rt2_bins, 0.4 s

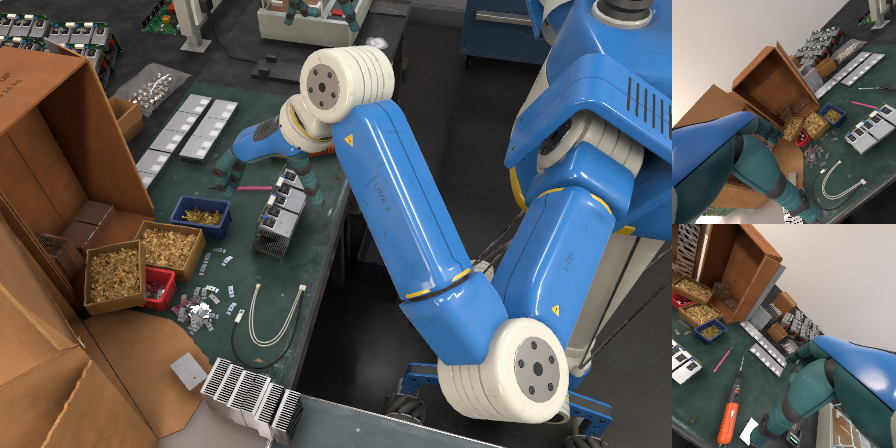R 508 -40 1081, 0 0 -100, 100 0 0, 80, tips 15 -12 123, 17 106 124, 4 60 109. L 470 348 1064, 0 0 -100, -100 0 0, 96, tips 15 12 123, 21 -106 124, 4 -106 125. Base. Camera 262 796 1580, 17 -62 -77, -97 -24 -2

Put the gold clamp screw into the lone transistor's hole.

0 128 128 128 128 128 128 64 128 128 128 128 128 128 128 125 115 128 128 128 128 128 128 0 128 128 128 128 128 128 128 128 128 128 128 128
